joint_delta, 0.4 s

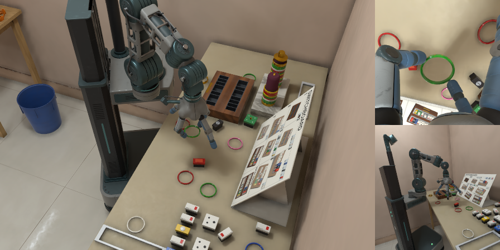R joints 94 -40 -5 129 1 56 -89, 207 -388 125, 0 -1 -100, 83 56 0, 57, tips 0 -38 157, 114 0 146, 0 38 157, -114 0 146. Torso joints 521. Base. Camera 82 -1279 1134, 8 67 -74, 99 -12 0

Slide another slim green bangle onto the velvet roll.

R401467468430492607661485t500502500m500497499r500500500 B500500500
